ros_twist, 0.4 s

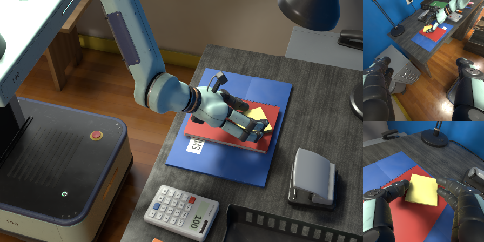R 782 -108 47, 66 45 -60, 63 -76 12, 66, tips 0 -46 176, 15 40 177, -15 46 178. L 462 233 283, 60 -46 -66, -70 -70 -14, 152, tips 0 92 177, 15 -91 178, -15 -91 178. Camera 947 -1018 1073, -24 62 -75, 95 31 -4

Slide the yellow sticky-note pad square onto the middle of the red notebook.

right_twist: {linear: {x: -0.041, y: 0.006, z: 0.000}, angular: {x: 0.00, y: 0.00, z: -0.49}}
right_gripper: {position: 0.050}
right_thumb: {thumb_x: 0.000, thumb_y: -0.007, thumb_z: 0.001}
right_index: {index_x: 0.000, index_y: 0.004, index_z: 0.003}
right_middle: {middle_x: 0.000, middle_y: 0.005, middle_z: 0.002}
left_twist: {linear: {x: 0.000, y: 0.000, z: 0.000}, angular: {x: 0.00, y: 0.00, z: 0.00}}
left_gripper: {position: 0.152}
left_thumb: {thumb_x: 0.000, thumb_y: 0.000, thumb_z: 0.000}
left_index: {index_x: 0.000, index_y: 0.000, index_z: 0.000}
left_middle: {middle_x: 0.000, middle_y: 0.000, middle_z: 0.000}
